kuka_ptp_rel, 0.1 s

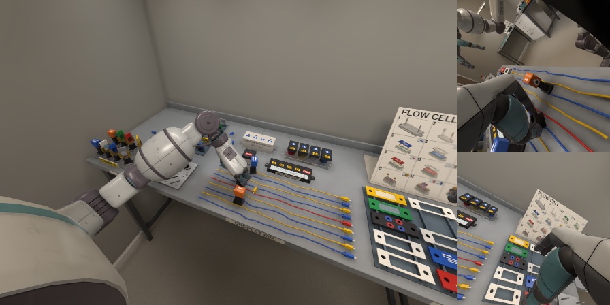R joints 77 54 -36 131 -128 100 -127, 629 -230 222, 0 0 -100, 100 0 0, 119, tips 21 -14 152, 30 130 154, 6 130 155. L joints 41 46 -7 112 88 -90 -82, 604 290 31, 32 -12 -94, 27 96 -3, 7, tips 22 -38 153, 24 -78 155, 9 -54 86. Torso joints 454. Base. Head 36 40. Camera 198 50 561, 62 45 -64, 59 -81 0

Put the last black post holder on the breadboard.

L: PTP_REL {A1 0.30, A2 0.25, A3 0.20, A4 0.33, A5 0.40, A6 -0.30, A7 0.49}
L: GRIP(0.0)
